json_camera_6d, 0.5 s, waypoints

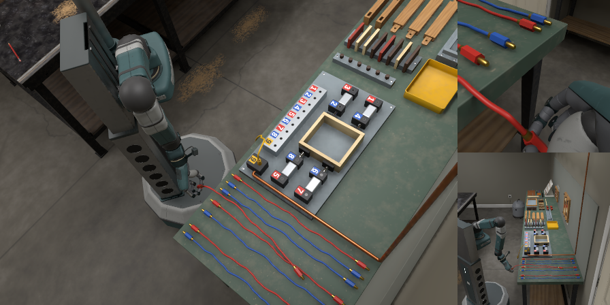R -103 138 1479, 68 37 63, -37 92 -14, 3, tips 15 33 108, 20 56 109, 7 45 63. Base. Camera 2100, -16 -47 -87
{"arm": {"position": [-0.103, 0.138, 1.479], "rotation": [0.626, 0.137, -0.768, -0.373, 0.917, -0.140], "gripper": 0.003, "thumb": [0.015, 0.033, 0.108], "index": [0.020, 0.056, 0.109], "middle": [0.007, 0.045, 0.063]}, "base": [0.000, 0.000, 0.000]}

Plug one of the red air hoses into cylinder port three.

{"arm": {"position": [-0.103, 0.138, 1.478], "rotation": [0.626, 0.137, -0.768, -0.372, 0.917, -0.140], "gripper": 0.020, "thumb": [0.017, 0.024, 0.106], "index": [0.017, 0.068, 0.107], "middle": [0.007, 0.044, 0.071]}, "base": [0.000, 0.000, 0.000]}
